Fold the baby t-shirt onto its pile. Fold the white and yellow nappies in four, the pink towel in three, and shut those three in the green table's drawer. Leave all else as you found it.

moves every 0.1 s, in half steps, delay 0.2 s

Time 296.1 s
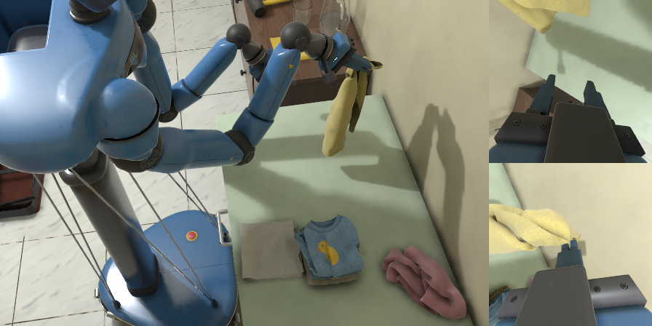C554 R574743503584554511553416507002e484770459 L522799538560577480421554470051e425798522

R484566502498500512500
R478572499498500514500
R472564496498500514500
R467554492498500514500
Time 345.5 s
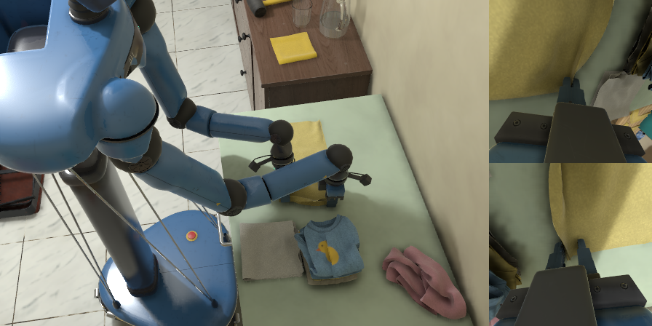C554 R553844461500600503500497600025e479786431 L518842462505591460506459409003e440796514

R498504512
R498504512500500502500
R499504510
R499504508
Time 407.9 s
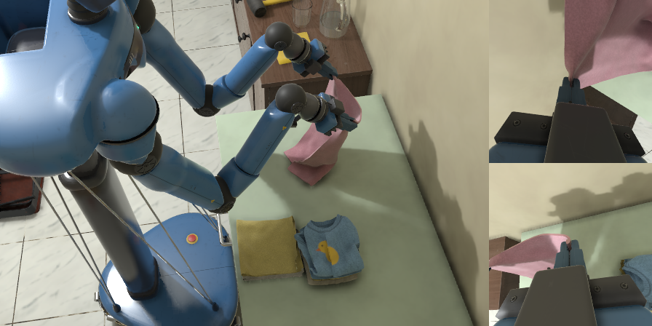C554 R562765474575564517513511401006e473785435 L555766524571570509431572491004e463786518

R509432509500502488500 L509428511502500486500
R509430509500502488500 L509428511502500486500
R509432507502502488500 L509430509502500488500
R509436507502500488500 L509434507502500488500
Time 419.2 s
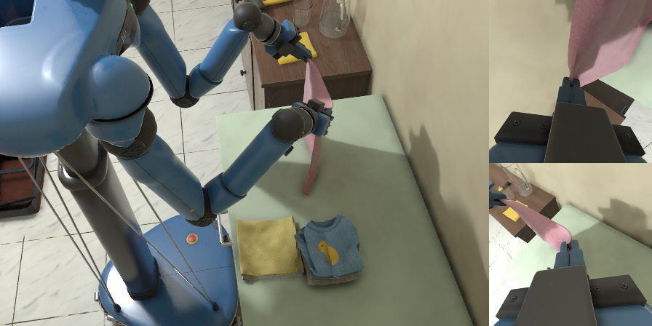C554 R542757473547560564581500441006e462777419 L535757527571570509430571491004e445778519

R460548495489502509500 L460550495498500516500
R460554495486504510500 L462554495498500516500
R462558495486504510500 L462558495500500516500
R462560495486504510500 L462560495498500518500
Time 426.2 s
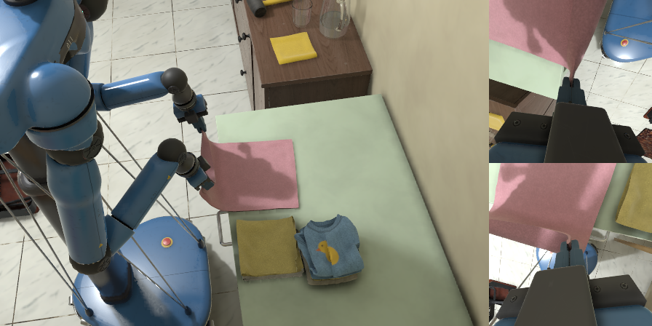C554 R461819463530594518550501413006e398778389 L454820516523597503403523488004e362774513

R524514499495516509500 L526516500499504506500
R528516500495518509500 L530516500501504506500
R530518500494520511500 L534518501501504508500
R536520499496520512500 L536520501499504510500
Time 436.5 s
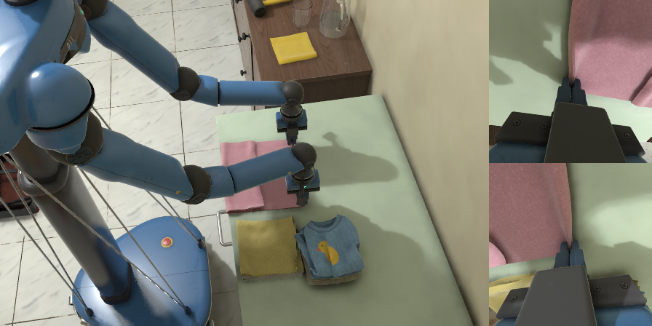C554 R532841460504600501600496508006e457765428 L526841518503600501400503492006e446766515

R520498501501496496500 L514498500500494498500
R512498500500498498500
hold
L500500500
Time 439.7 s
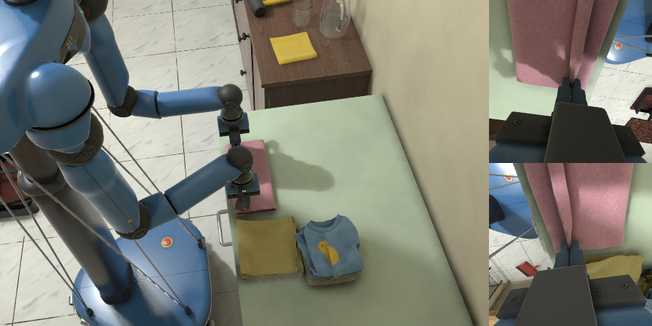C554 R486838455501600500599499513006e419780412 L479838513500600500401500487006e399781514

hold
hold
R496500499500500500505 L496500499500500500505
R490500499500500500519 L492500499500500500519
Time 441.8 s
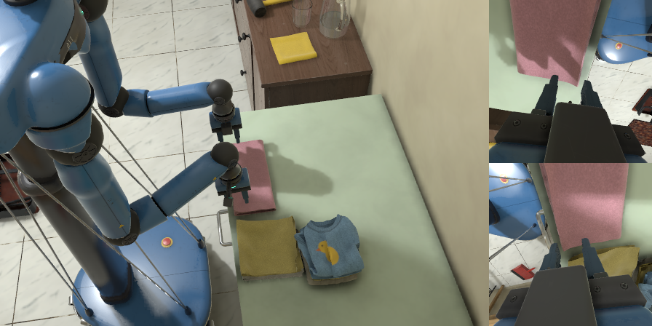C554 R483831456512599502598488512039e412781408 L475831513506600500401506487042e392780514

R530480547503500464500 L531466555501500492500
R530480549505500464500 L531468557503500490500
R524480544506500469500 L527472550503500492500
R519484535504500474500 L523476540501500494500
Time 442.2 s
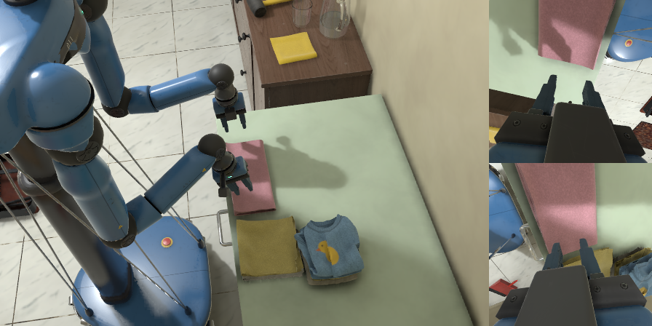C554 R488826464536593504593464512032e410781406 L481823523513599501402513488047e396781514

R511490520502500484500 L513486522
R503496506501500494497
R500500500500500500497 L500500500
R500500500500500500497
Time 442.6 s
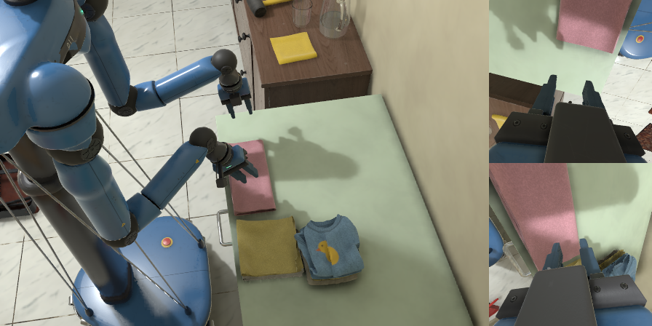C554 R492823472553585506584447511032e411781407 L486818531517599502402517488047e400781515

hold
hold
hold
B496499500
B487495500
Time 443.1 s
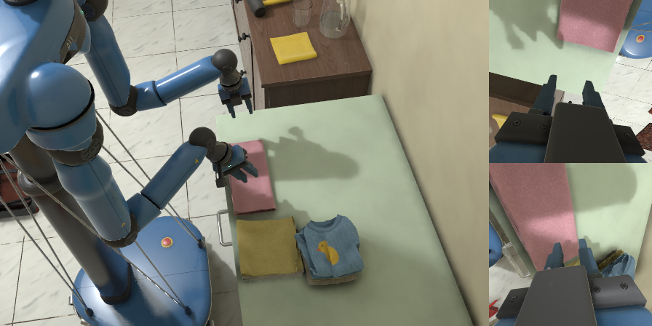C554 R492823472553585506584447510029e411781407 L486818532517599502402517488047e400781515

B475490500
B464485500
B455481501
B449479501
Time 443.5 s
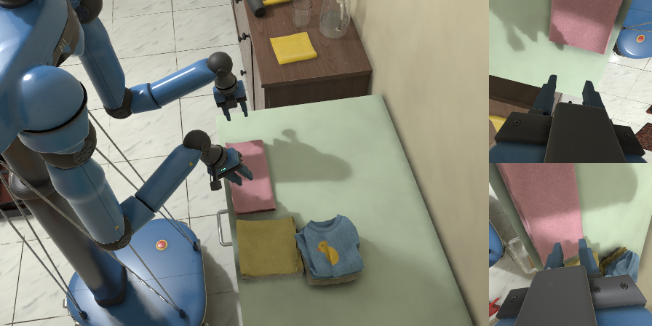C554 R486824469552585506584447511029e406781404 L480819528516599502402516488047e395781512

B447478500
B449479500
B455482501
B463485500
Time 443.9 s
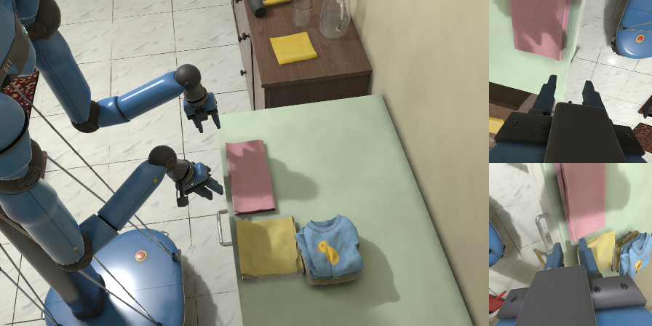C554 R461823454553584507584446511029e380781389 L455818514517599502402517488047e369781497

R504502503 L503502505500500500500 B473489500
B485494500
hold
R506504503500500502500
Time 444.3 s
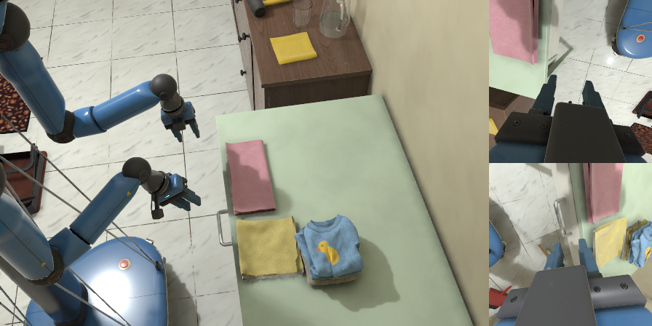C554 R449822447553584507584446511029e369781382 L442818507518598502402518488047e357781491

hold
R502500502
hold
hold
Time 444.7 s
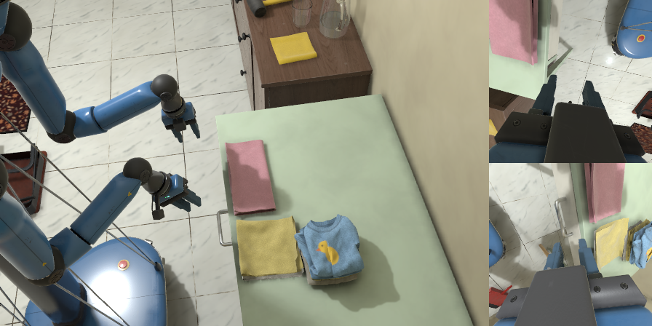C554 R451823448552585506584447511029e369781383 L444819508517599502402517488047e358781491

hold
hold
hold
hold
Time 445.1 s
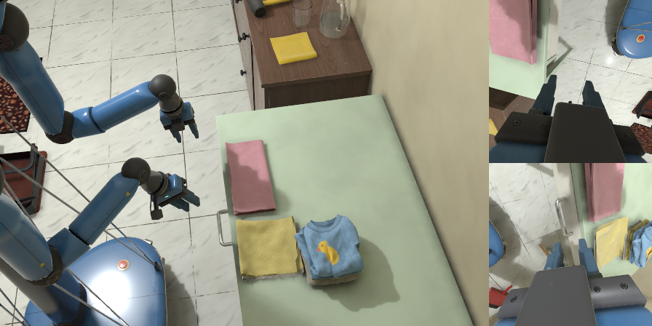C554 R450823448553585507584447511029e369781383 L443818508517598502402517488047e358781491

hold
hold
hold
hold
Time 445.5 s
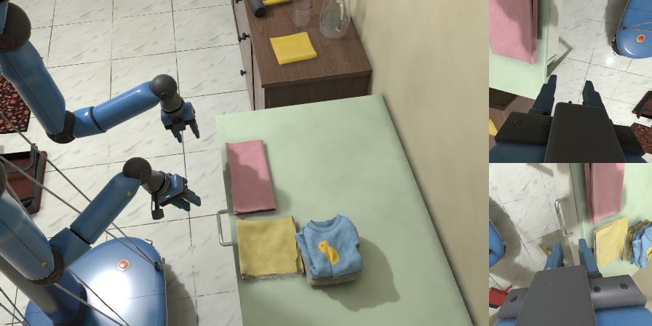C554 R450823448553585507584447511029e369781383 L444818508517598502402517488047e358781491

hold
R506530501501500494500
R512560502502500486500
R516574500503500482500
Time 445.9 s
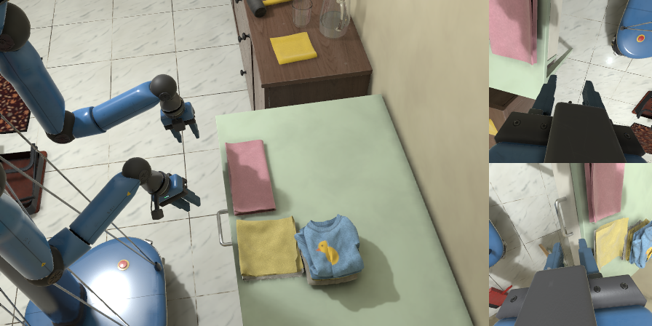C554 R451823448553584507584446510029e369781383 L444818508517598502402517488047e358781491

R516578500503500482500
R516582502503500482500
R518578503503500482500
R518570503502498486500
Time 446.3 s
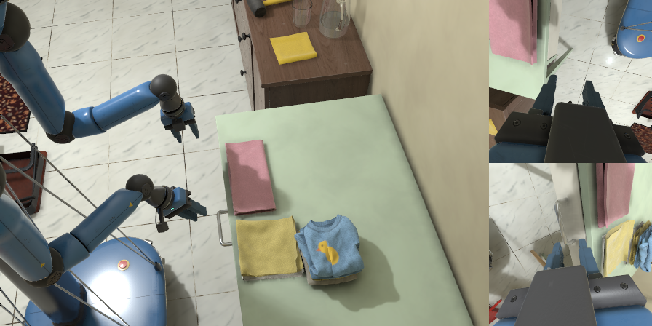C554 R454840448563577508576436510029e368781382 L443818508517598502402517488047e358781491

R518560503501498492500
R520548503
R524540503
R530536504
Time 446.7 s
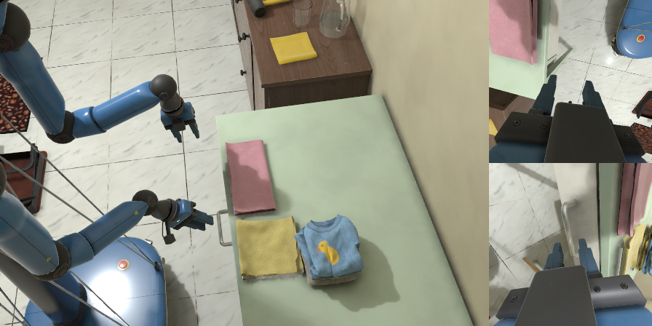C554 R458855449570571509571430509029e371781386 L444818508517598502402517488047e358781491

R532532504
R532528502
R528524502
R520516503
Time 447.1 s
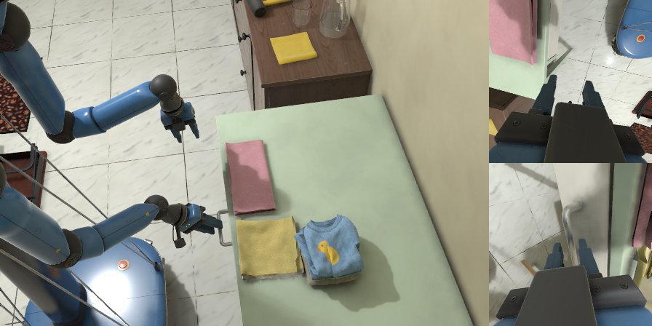C554 R466863450570571509571430509029e379779395 L444818508517598502402517488047e358781491

R514510502
hold
hold
hold
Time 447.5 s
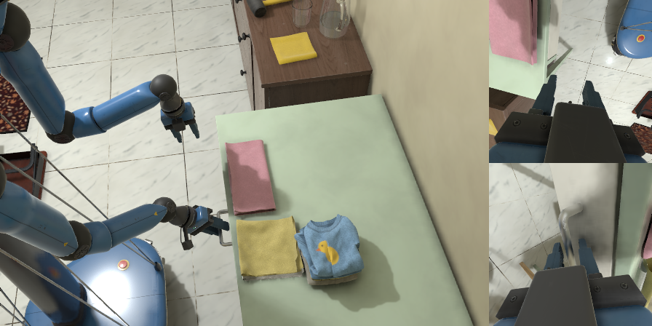C554 R469866451570571509571430509029e383778398 L444818508517598502402517488047e358781491

R500500500500500498493
hold
hold
hold
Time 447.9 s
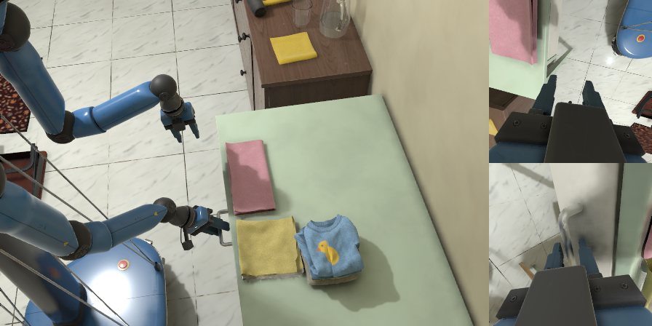C554 R469866450570571509570429509029e383778398 L443818508517598502402517488047e358781491

hold
hold
R500500500500500500487
hold
R500498500
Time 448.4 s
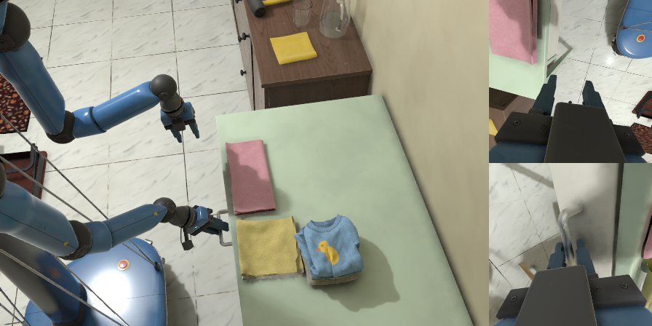C554 R469866450570571509570429509015e383778398 L443818508517598502402517488047e358781491

hold
R500498500502500500497
R500498500502500500505
R500498500502502500490
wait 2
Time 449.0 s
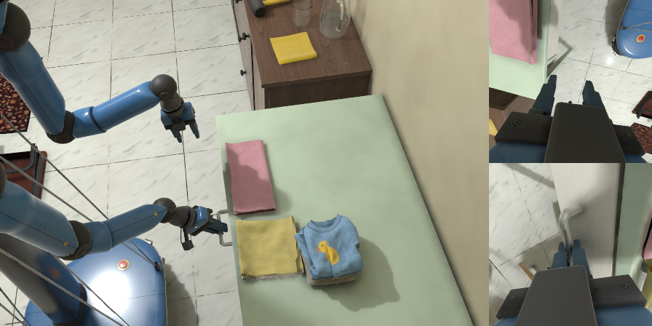C554 R469866450570571509570429510012e383778398 L444818508517598502402517488047e358781491

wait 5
R502498500
hold
hold
R496498499
R490498499
R484498498
R482498497
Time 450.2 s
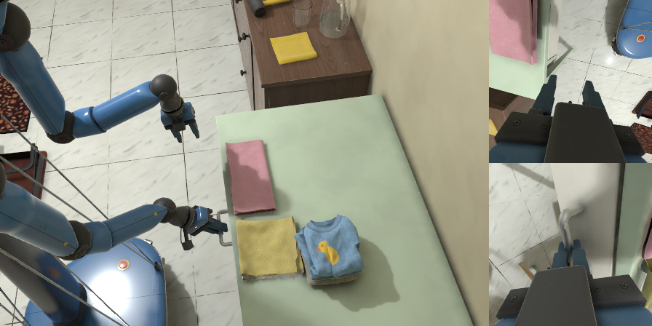C554 R469866450570571509570429510012e383778398 L444818508517599502402517488047e358781491

hold
hold
hold
hold
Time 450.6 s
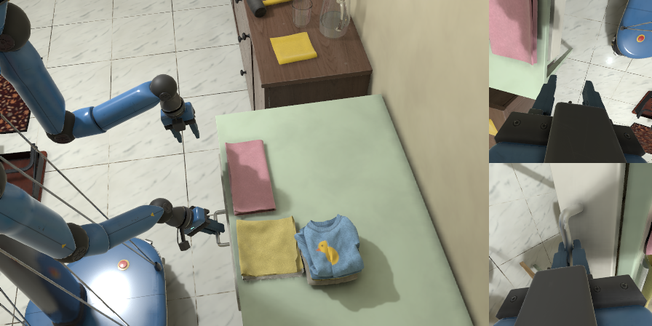C554 R467866450570571509570429510012e381779396 L444818508517598502402517488047e358781491

R480498497501502504500
R464498495501502508500
R452498493501500508500
R450498493501500508500
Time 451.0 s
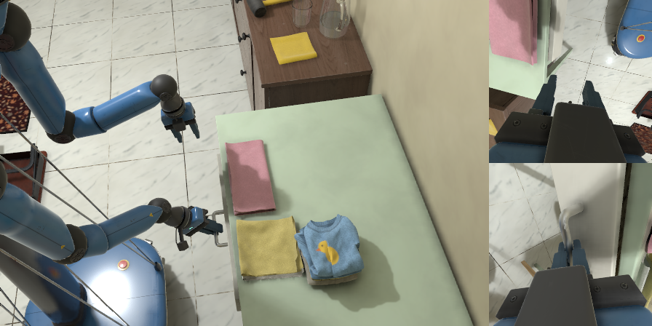C554 R463866450568573508572431510012e379779394 L444819508517599502402517488047e358781491

R450498493501500510500
R452498493500500512500
R452498493500502512500
R450498493500502514500
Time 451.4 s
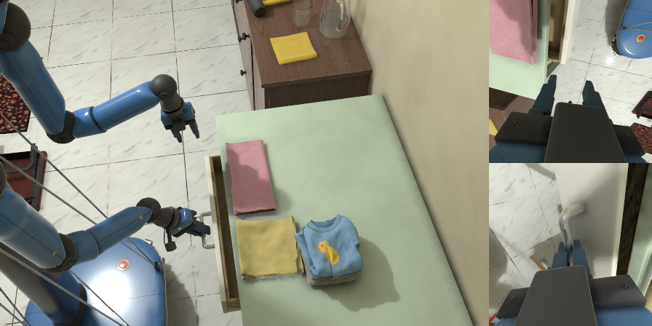C554 R454866448564576508576436511012e375780390 L444818508517599502402517488047e358781491

R450498493500502514500
R452498493500502514500
R452498493500502514500
R452498493500502516500
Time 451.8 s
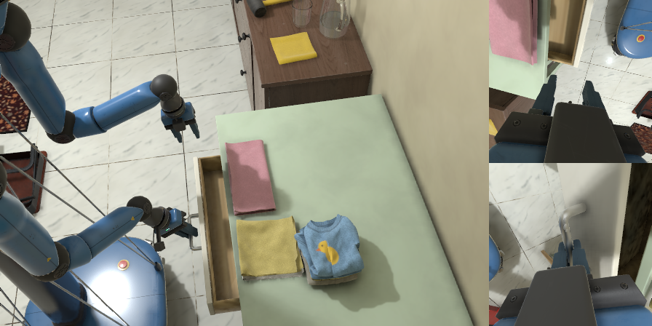C554 R444867447556582507582443512012e371781386 L444818508517599502402517488047e358781491

R450498493500502516500
R452498493502502516500
R452498493502502516500
R452498493500502516500
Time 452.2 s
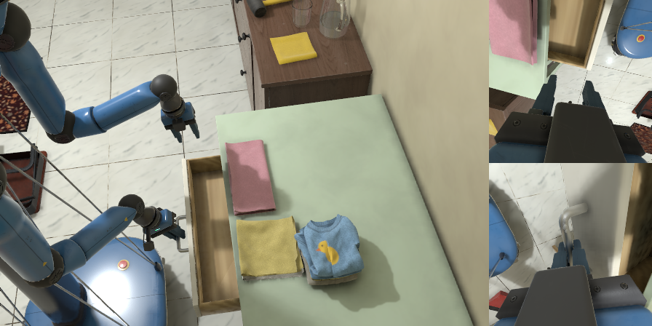C554 R433867446547588505587453512012e368781382 L444818508517599502402517488047e358781491

R456496494500502514500
R464496495500502512500
R478496497
hold
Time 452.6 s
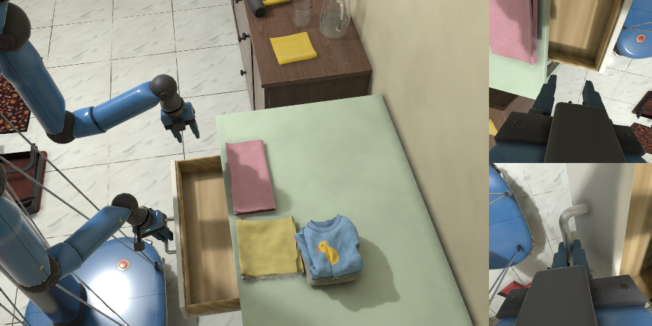C554 R424867444537593504592463513012e366780378 L444818508517599502402517488047e358781491

hold
hold
R488496498501502504500
R476496497501502508500
R470496496501502510500
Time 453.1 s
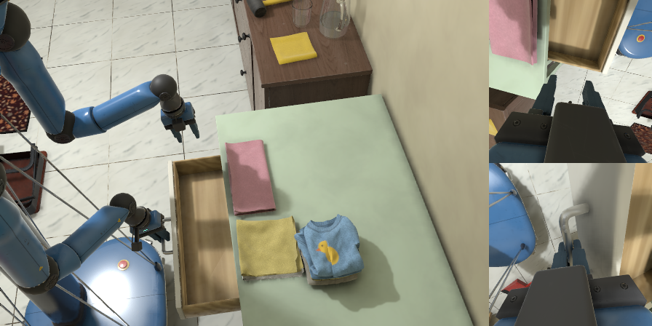C554 R422867444536593504592464513012e366780377 L444818508517599502402517488047e358781491

R468496496500502512500
R466496495500502512500
R466496495501502510500
R470496496501502508500
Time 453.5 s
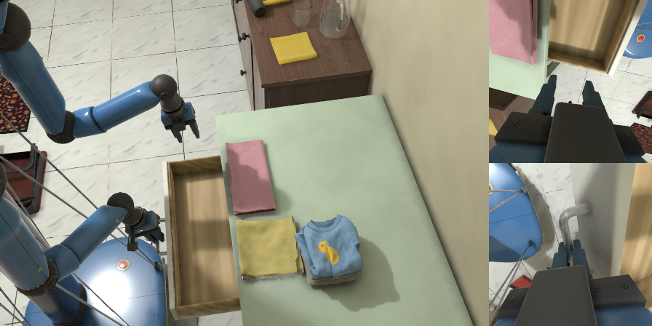C554 R417867444529596503595471513012e365780376 L444818508517599502402517488047e358781491

R476496497501502508500
hold
R494496499
hold
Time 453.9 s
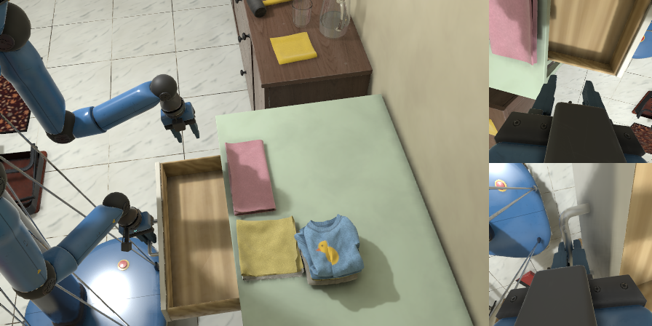C554 R411867443523597502596477514012e365780374 L444818508517599502402517488047e358781491

hold
R492496499501502504500
R486498498501502506500
R484498498
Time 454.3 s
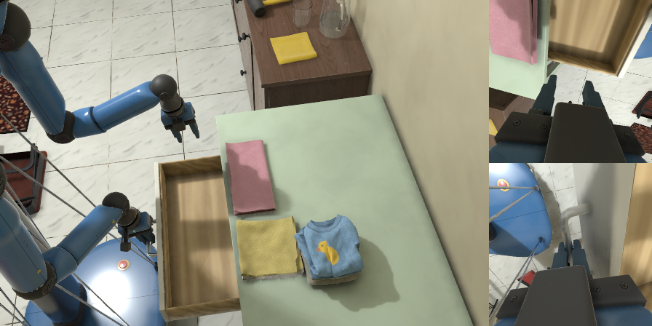C554 R410867443523597502596477514012e365780374 L444818508517599502402517488047e358781491

R484498498501502504500
R488498498
hold
R498498500502502502500
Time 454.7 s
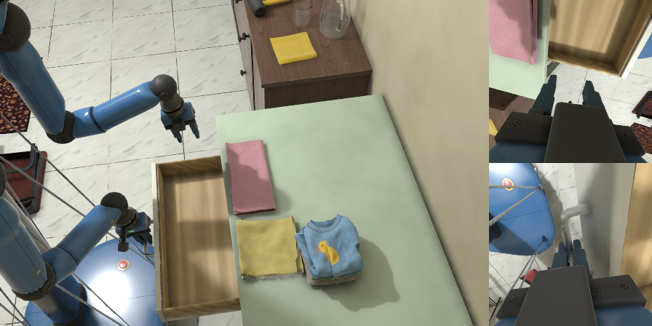C554 R407867442520598502597480514012e365780373 L444818508517599502402517488047e358781491

hold
R498500500502502502518
R500500500
hold
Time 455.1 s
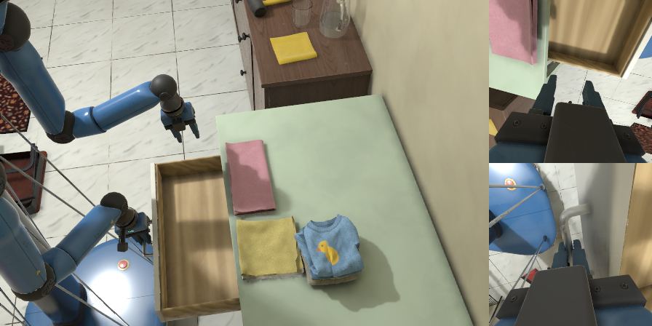C554 R407867442519598502597481514012e365780373 L444818508517599502402517488047e358781491

hold
hold
hold
hold
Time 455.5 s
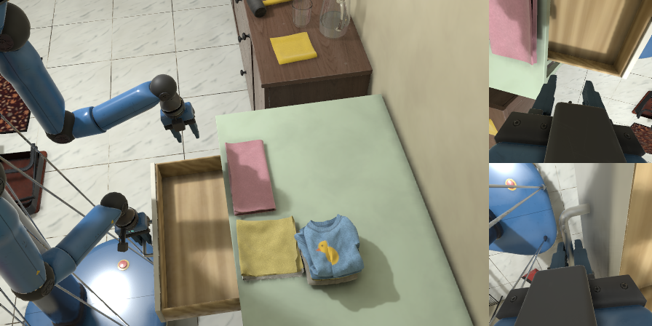C554 R407867442519598502597481513029e365780373 L443818508517598502402517488047e358781491

hold
hold
R492466499 L505500493
R486434498 L510500483
R486422498 L513498478
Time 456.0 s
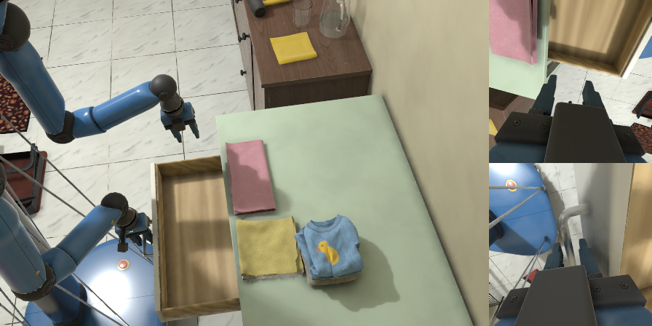C554 R407866442518598502597481513030e365780373 L444818508517598502402517488047e358781491

R490424497 L516498476
R503430494 L520500473
R518436488500500500504 L523502467
R539440479500502500500 L526506459
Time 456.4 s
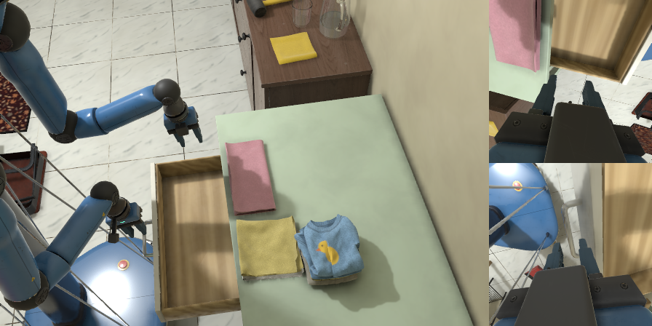C554 R404849441519598503597481513030e363779368 L447818503517599502402517488047e360780491

R557444472500502500508 L531508454498502498500
R568450463502502500500 L533508450
R572456460502502500510 L534510448498502498500
R574468460 L534510446
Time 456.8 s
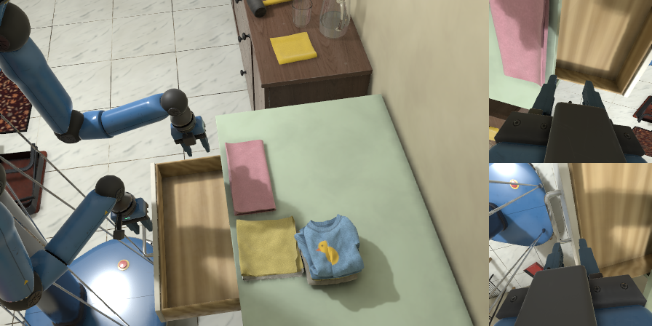C554 R416835435518598504598482511038e358779368 L454820492518598502402518488047e365780490

R576480462500500498500 L532510446
R576490464500502498500 L534510446498502498500
R575498466500502498503 L534512444
R577502466 L537512441
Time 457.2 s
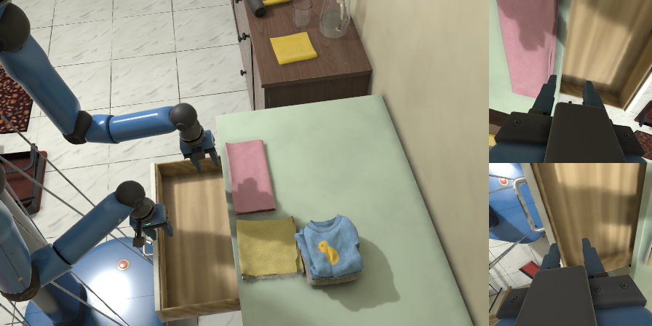C554 R430830427518598505598482511040e358779373 L460822481519598501402519489047e370779489

R582502465 L537512437
R588500464500502498500 L537512435498502498500
R590500464500502498503 L540512433
R590502466500502498500 L540512433
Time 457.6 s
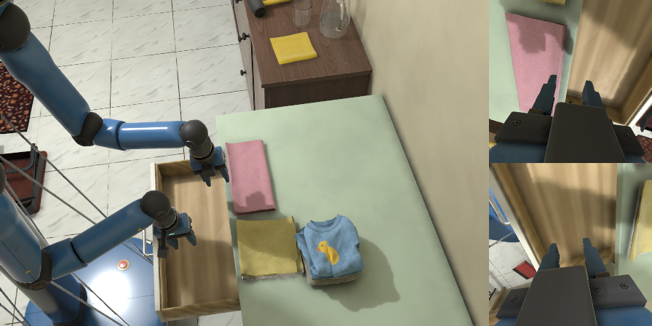C554 R447831420518598505598481510043e364780380 L468825468519598501402519490047e378777485

R588502466 L538514433
R586500466500502498500 L535514434498502500500
R583500467 L535512438
R577500470 L532510442500502498500
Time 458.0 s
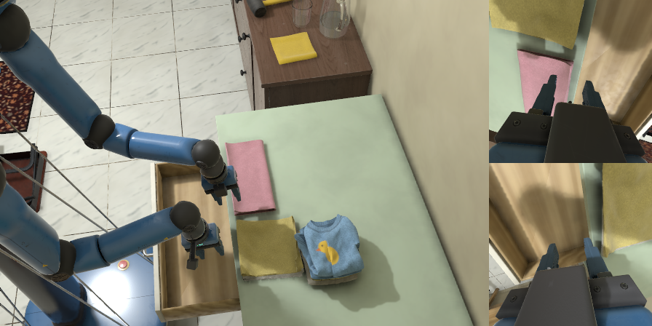C554 R469831411519598506598480508046e381780386 L478829451520598500402520491047e391772478

R571500472500502498503 L530510448500502498500
R562500476 L527508453
R551500481 L522506461
R530498488 L511504477
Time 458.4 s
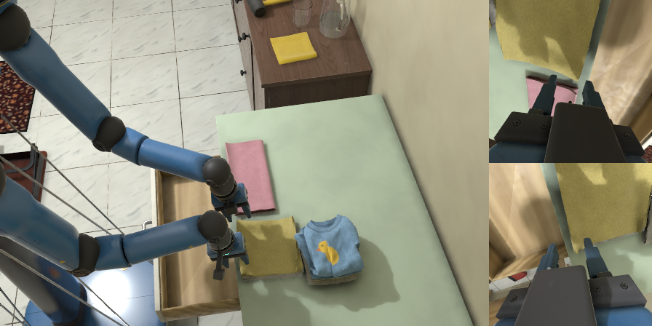C554 R483831405520598506598480507046e392778388 L484831441520598500402520492047e397768472

hold
L498498500
hold
hold
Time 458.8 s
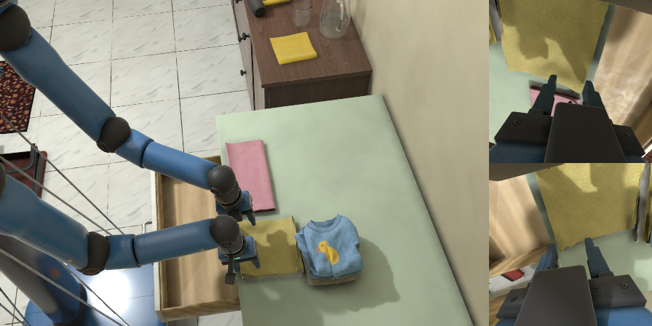C554 R489831403520598506598480507049e398776388 L486832436521598500402521492047e402765469

hold
hold
hold
hold
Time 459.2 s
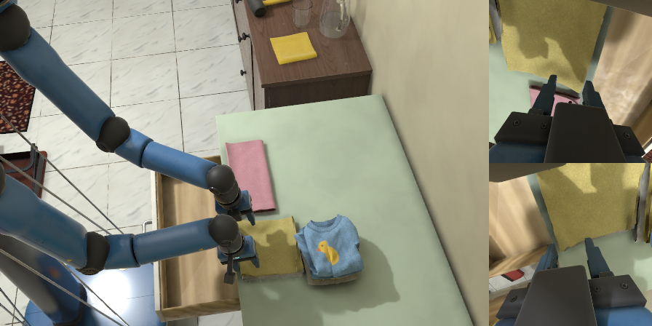C554 R489831403520598506598479507049e398776388 L486832436521598499402521492047e402765469

R498500500
hold
hold
hold
R498516498499498508496 L496514497499500506497
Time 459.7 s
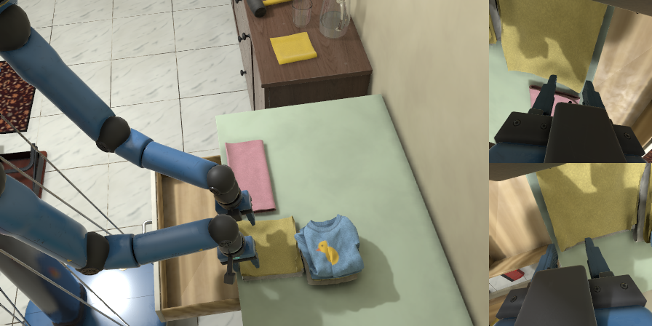C554 R489831403520598506598479507049e398776388 L486832437521598499402521492047e402765469

R496532497498496514493 L493528495498498514500
R498534498496496514500 L493534495498496514500
R500532498496498512500 L494530497498498512500
R500526498 L496524499
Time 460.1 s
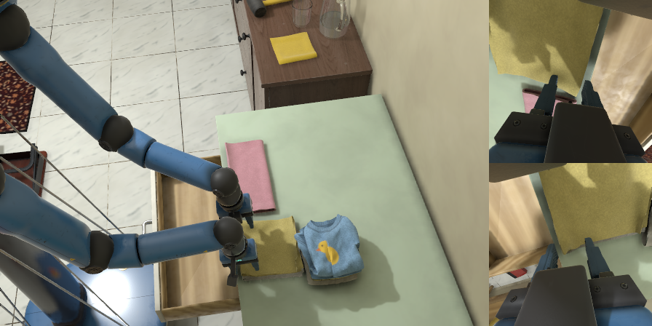C554 R488837403512599505599487509049e402774388 L485837436513599499401513490044e406761468

R500518500 L498518500500500502500
R500514500 L500514500
R500512500 L500512500
R500510500 L502510500
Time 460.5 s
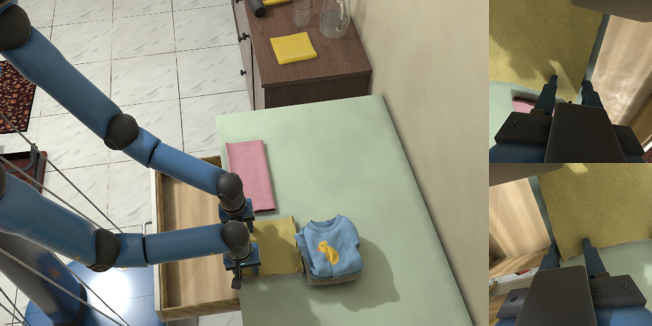C554 R488842403510599504599490510042e404773389 L485842436510599499401510490044e409759467

R502508500 L502508500
R502506500 L502504500
hold
hold
